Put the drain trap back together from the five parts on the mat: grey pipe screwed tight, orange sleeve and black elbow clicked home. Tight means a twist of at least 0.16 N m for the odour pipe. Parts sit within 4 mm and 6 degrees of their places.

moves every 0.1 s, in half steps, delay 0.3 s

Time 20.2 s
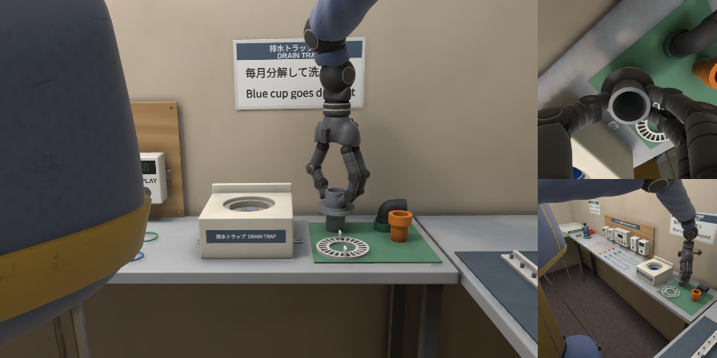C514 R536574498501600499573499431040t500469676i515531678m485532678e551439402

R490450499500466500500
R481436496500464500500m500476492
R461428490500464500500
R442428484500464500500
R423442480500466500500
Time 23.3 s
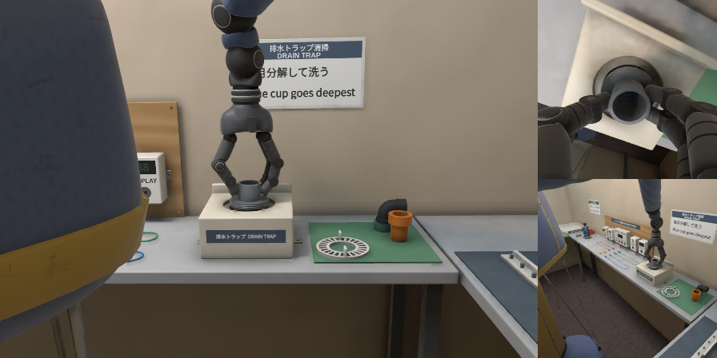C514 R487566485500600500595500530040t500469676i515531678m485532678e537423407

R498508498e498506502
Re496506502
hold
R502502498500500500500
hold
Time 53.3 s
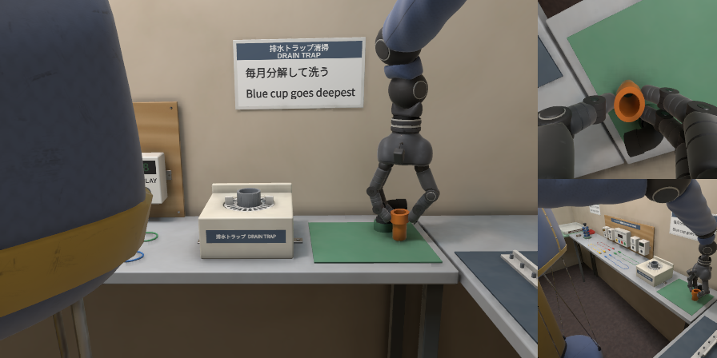C514 R569581482501600500413501549030t500474675i515527677m485527677e573442385

R416458503500514500500e481478514
R404458504500514500500t500507498i500495499m500494499e480484516
R398460503498514500500t500511497i500492498m500492498e474486521
R396460505498516500500t500513496i500490498m500490498e470486523
R396462503500516500500m500490497e470490523
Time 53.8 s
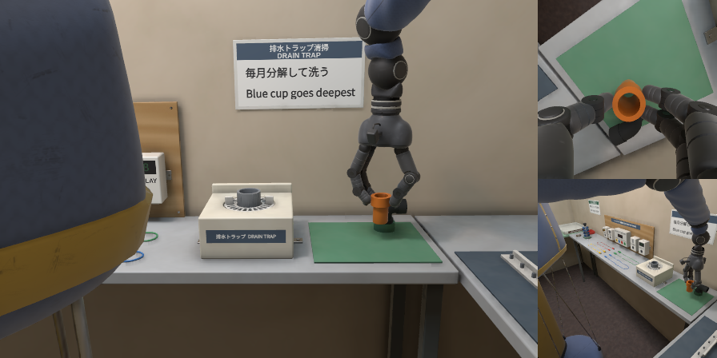C514 R556570482501600500420500560034t500471676i515529677m485528677e572435386

R396464503500514500500t500513496i500489498m500489497e468488523
R396464505498514502500t500512497i500491498m500490498e463492528
R396468505498516502500t500510497i500492498m500492498e459494531
R394470503500514500500t500508498i500494499m500494499e457494531
R394470503500514500500t500506499i500496499m500495499e455494531
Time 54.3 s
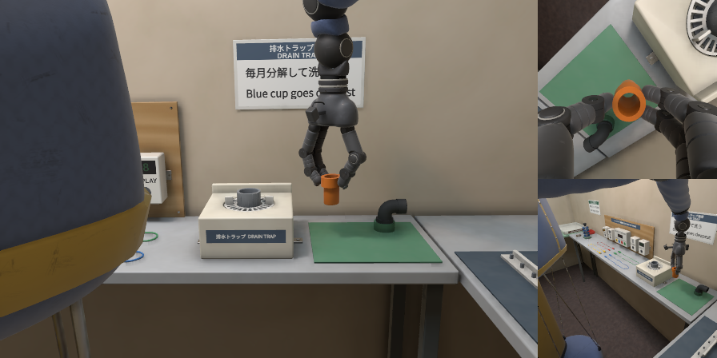C514 R529560484501600500429501571033t500472676i515528677m485528677e565431391

R396474503498516500500t500504499i500497499m500497499e453500531
R402480502500516502500t500503499i500498499m500498499e455500529
R414488503500514500500t500502499i500499499
R438498503500514500500i500499500m500498500
R458506500500514502500t500505499i500497499m500496499
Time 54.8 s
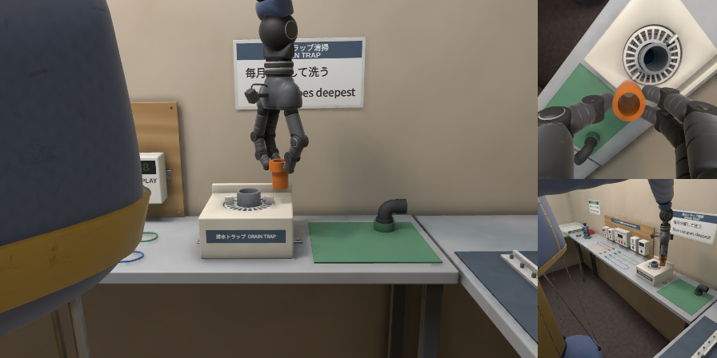C514 R501551485501600500440501580034t500471677i515528678m485528678e554429399

R480506498t500509498i500494499m500493499
Rt500513496i500490497m500489497
R498502498500500500500m500490497
Rt500511497i500491498
R498502498t500508498i500493499m500493498
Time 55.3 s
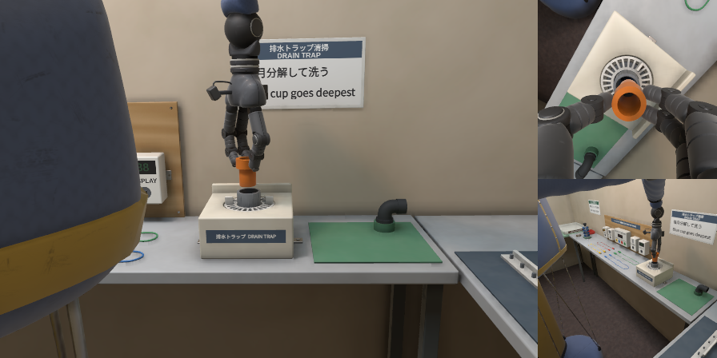C514 R487551486500600500450500587036t500471677i515529678m485529678e547431403

R502512498
R504526496t500507498i500494499m500494499
R504534496t500506499i500495499m500495499
R500532498t500505499i500496499m500496499
R498532498t500505499i500497499m500496499
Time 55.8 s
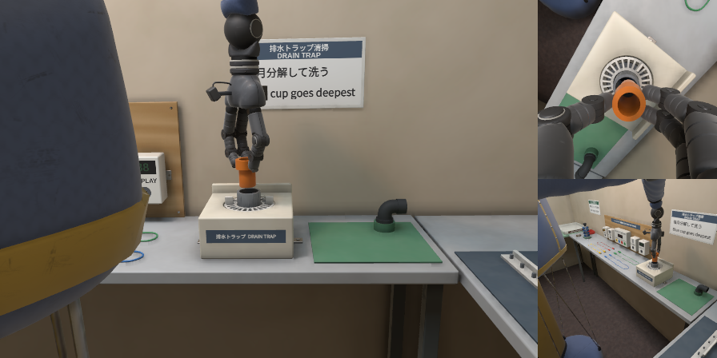C514 R487552486500600500450500587034t500471676i515528678m485528678e547431403

R496528498t500505499m500497499
R498524498t500504499i500497499
R498518498t500507498i500495499m500494499
R498516498t500510497i500492498m500492498
R498514498t500513496i500490498m500490498
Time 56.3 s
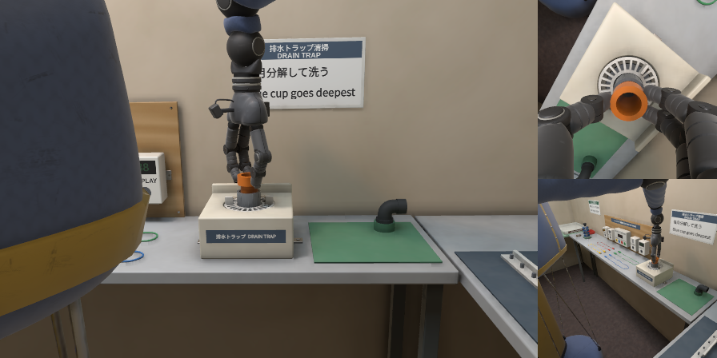C514 R487560485500600500450500587038t500470677i515530678m485530678e547437404

R500512498t500515495i500488497m500488497e496502502
R500512498t500516495m500487497
Rt500519494i500485496m500485496
R500510500t500520494i500484496m500484496
Rt500522493i500483495m500482495
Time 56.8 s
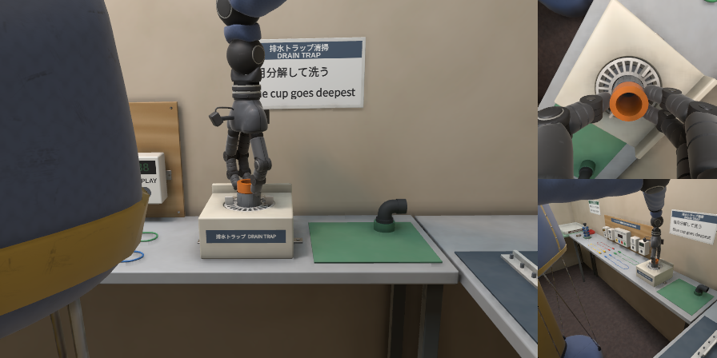C514 R487563485500600500450500587039t500469677i515531678m485531678e547439404

hold
hold
R500506500
R500502500i500482495
R500500500
R500498500
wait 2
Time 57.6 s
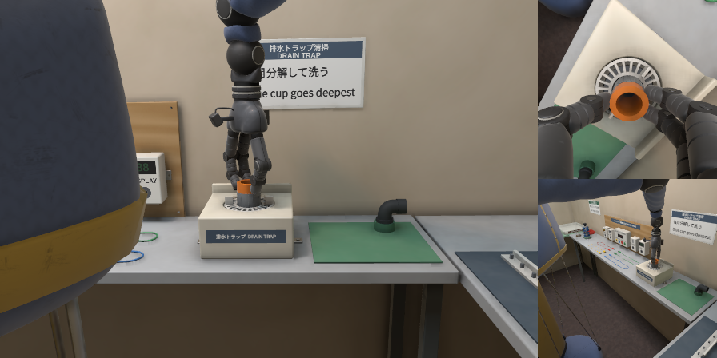C514 R487563485500600500450500587039t500469677i515531678m485530678e547439404

hold
R500498500
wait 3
Rt500517495i500487497m500487497
Rt500506499i500496499m500495499
Rt500499500i500501500m500501500
R500500500t500498500i500502500m500502500
Rt500497500i500503500m500503500
Rt500496500i500504500m500504500
R498500498t500493500i500507500m500506500
Ri500505500
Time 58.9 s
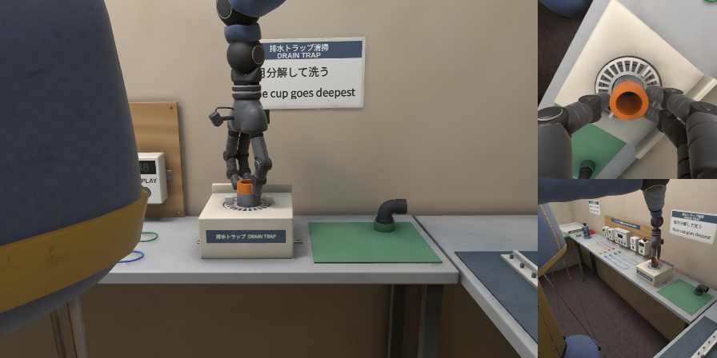C514 R487563485500600500450500587044t500466677i515533678m485533678e547439404

Rt500497500i500502500
hold
R498498498500502500500
R498484498500506500500
R500468498500512500500
R506462499500514498500e504478496
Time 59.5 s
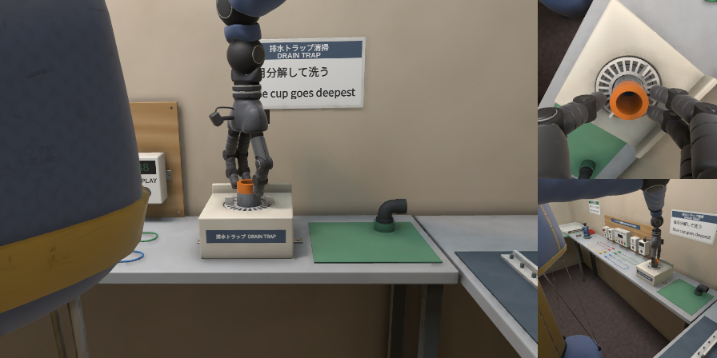C514 R487563485500600500450500587056t500460677i515539678m485539678e547439404

R516466502500514500500t500504500i500496500m500496500e500462496
R541476508500516500500t500510497i500493498m500493498
R568490511500516500500t500503500i500497500m500496500
R588504513500514500500i500499500
R600510515500514500500t500497501
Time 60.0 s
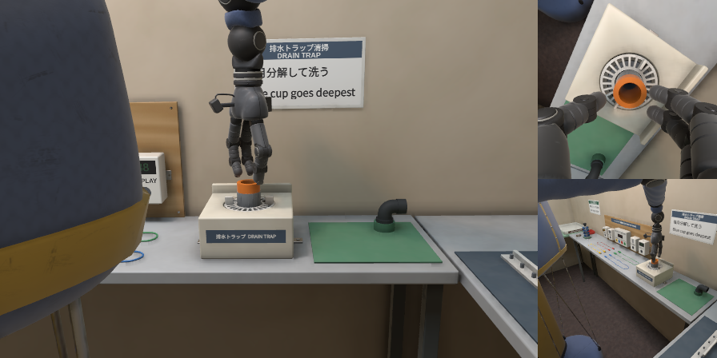C514 R489556485501600500459500591055t500461677i515538678m485538678e548433403

R606514517500516500500t500499500e528508483
R606518517500516500500
R604520517500514498500
R604522517502514498500
R604522517502514498500
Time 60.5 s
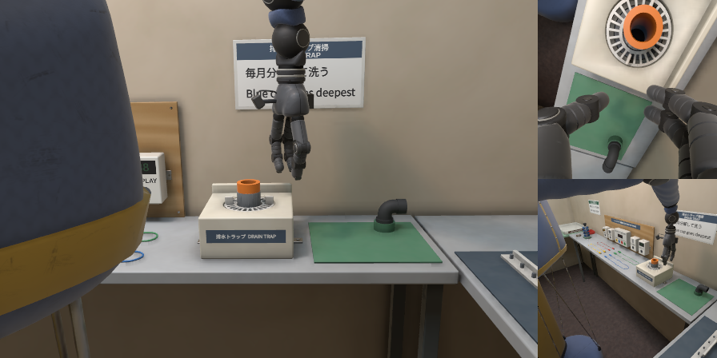C514 R513556489500600500473500596048t500464677i515535678m485534678e557434398

R608524515500516498500e510520495
R604526515500516498500
R600526517502514498500
R592526516502514498500
R584520513502514498500
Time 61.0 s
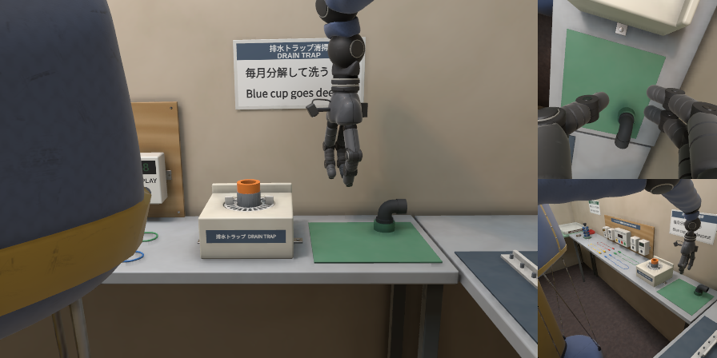C514 R542562494500600499486501599048t500464677i515535678m485534678e562439394

R561516510502514498500
R543512505502514498500
R519506504500510498500
hold
R496500498
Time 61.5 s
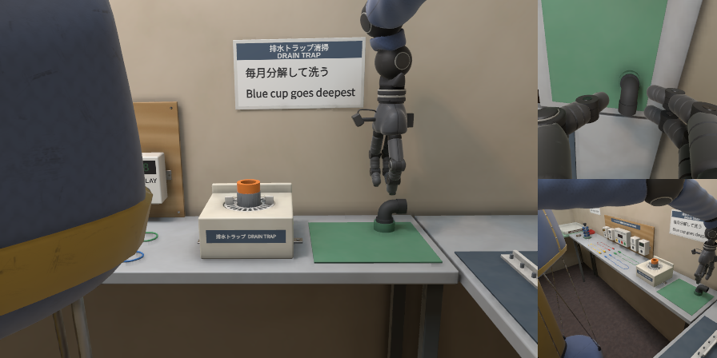C514 R566568497500600500500501600048t500464677i515535678m485534678e563446394

hold
hold
hold
R494516501
R490534501
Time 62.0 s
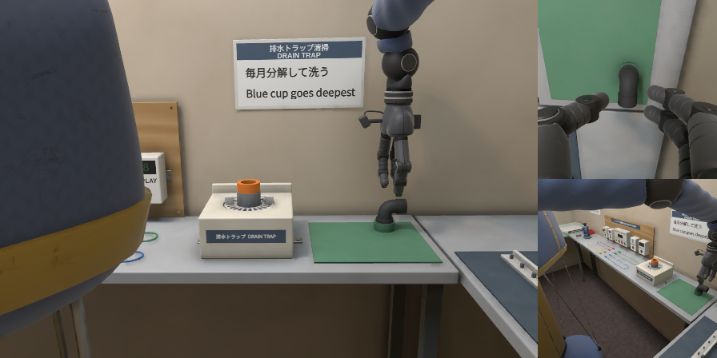C514 R569568498501600499504501600048t500464677i515535678m485534678e562448394

R492548501e481532512
R496548500e481534512
R498538498e483532510
R498522498502500500500e489516507
R498518496e491514507
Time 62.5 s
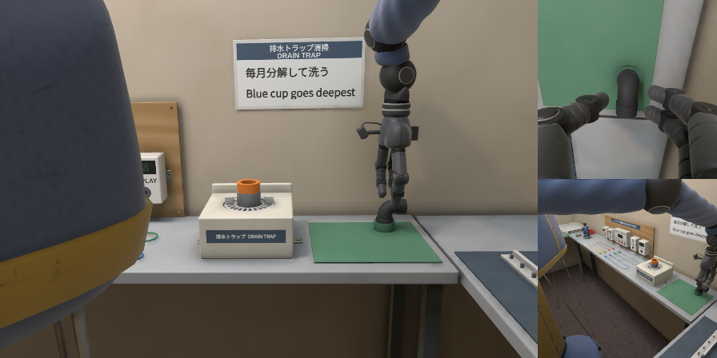C514 R568576498501600499504501600048t500464677i515535678m485534678e561451396

R498512498e491516507
hold
hold
Rt500505500i500496500m500495500
Rt500512500i500488500m500488500
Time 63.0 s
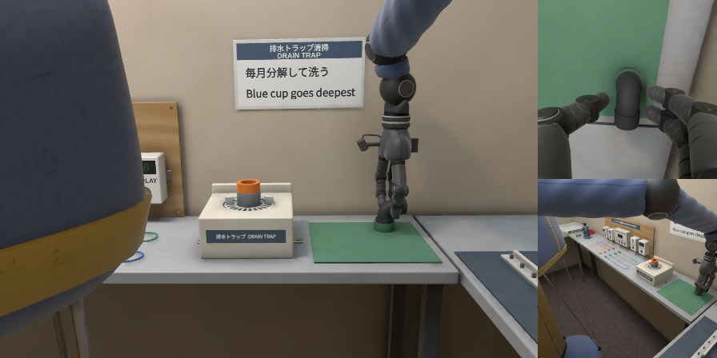C514 R568581498501600500504500600048t500464677i515535678m485534678e560455396

Rt500512500i500488500
Rt500510497i500492498m500491498
Rt500524490i500482494m500481493
Rt500528487i500479492m500477491
Rt500531486i500476491m500474490
Rt500534483i500473489m500471488
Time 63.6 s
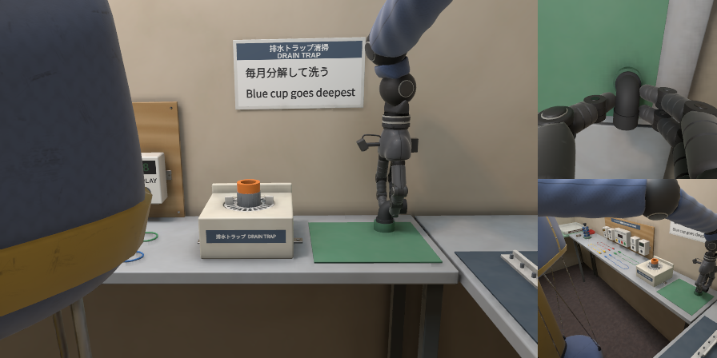C514 R568581498501600500504500600028t500474677i515525678m485525679e560456396

Rt500534483i500472489
hold
Rt500533484i500473489
hold
hold
Rt500532485i500474490m500472489
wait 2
R498484498
R496466496
R485458496
R471462495t500531485m500473489
